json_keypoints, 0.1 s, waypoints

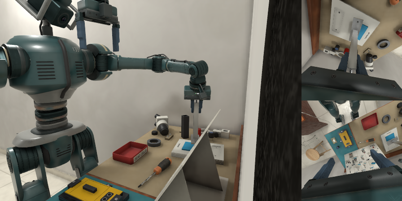R 351 14 483, 0 0 -100, 0 100 0, 110. L 482 433 215, -19 37 -91, -90 -44 0, 22. Base. Camera 829 -347 418, -61 77 -18, 79 62 -2
{"right": {"points": [351.1, 13.7, 602.6, 351.1, -51.3, 482.6, 351.2, 78.7, 482.6]}, "left": {"points": [504.7, 389.1, 324.8, 463.7, 423.9, 215.5, 501.1, 442.4, 215.3]}, "base": [0.0, 0.0, 0.000]}

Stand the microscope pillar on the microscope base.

{"right": {"points": [351.0, 13.1, 601.5, 350.9, -51.9, 481.4, 351.0, 78.1, 481.5]}, "left": {"points": [548.0, 411.6, 312.6, 521.2, 455.3, 203.6, 539.9, 462.4, 203.7]}, "base": [-0.2, -0.3, 0.000]}
